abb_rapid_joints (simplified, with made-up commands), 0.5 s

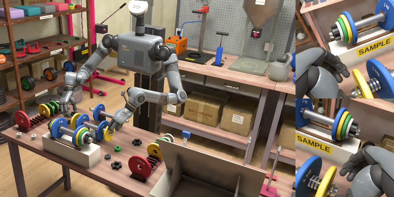R joints 19 34 -27 110 33 -67 48, 595 -129 123, -3 37 -93, 100 1 -3, 37, tips 16 20 123, 26 73 125, 6 73 125, -13 40 66. L joints 13 32 -17 111 35 -69 40, 588 179 126, -2 -38 -92, -100 -1 3, 37, tips 17 -20 124, 26 -73 125, 6 -73 125, -13 -40 66. Torso joints 675. Base. Camera 1702 997 972, -79 -44 -43, -50 86 5
T_ROB_R: MoveAbsJ [18.8,34.4,-26.6,109.5,32.7,-66.9,47.5], v10, fine, tool0;
T_ROB_R: g_MoveTo 36.6;
T_ROB_R: Set_thumb [16.4,20.0,123.5];
T_ROB_R: Set_index [25.9,73.2,125.0];
T_ROB_R: Set_middle [5.6,73.0,124.7];
T_ROB_R: Set_ring [-13.1,40.2,66.2];
T_ROB_L: MoveAbsJ [13.0,32.5,-17.0,111.5,34.6,-69.3,39.7], v10, fine, tool0;
T_ROB_L: g_MoveTo 36.7;
T_ROB_L: Set_thumb [17.2,-20.0,123.9];
T_ROB_L: Set_index [25.9,-73.0,124.6];
T_ROB_L: Set_middle [5.6,-73.4,124.6];
T_ROB_L: Set_ring [-13.1,-40.0,66.4];
Set_torso [674.7];
Set_base [0.0,0.0,0.0];

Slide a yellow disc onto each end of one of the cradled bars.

T_ROB_R: MoveAbsJ [17.8,29.2,-29.6,107.0,22.7,-68.1,57.8], v80, fine, tool0;
T_ROB_R: g_MoveTo 36.9;
T_ROB_R: Set_thumb [17.0,19.5,123.4];
T_ROB_R: Set_index [25.6,73.7,124.9];
T_ROB_R: Set_middle [5.6,72.9,124.7];
T_ROB_R: Set_ring [-13.3,40.2,66.4];
T_ROB_L: MoveAbsJ [12.1,27.6,-20.4,109.6,23.8,-70.0,50.4], v60, fine, tool0;
T_ROB_L: g_MoveTo 36.9;
T_ROB_L: Set_thumb [17.3,-20.1,123.9];
T_ROB_L: Set_index [25.8,-73.1,124.6];
T_ROB_L: Set_middle [5.6,-73.7,124.6];
T_ROB_L: Set_ring [-13.3,-40.0,66.6];
